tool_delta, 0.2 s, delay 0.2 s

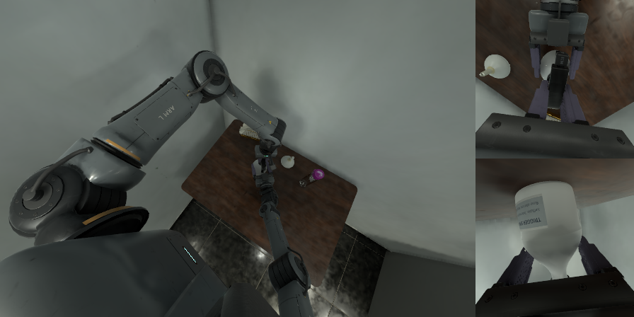R 130 868 295, -15 23 96, -99 1 -16, 76. L 130 770 296, 0 100 0, -100 0 -3, 24. Base. Camera 1733, 0 93 36, 100 0 0

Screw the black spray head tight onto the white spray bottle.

R502502499498501500497 L501502502499500517486 B500500500
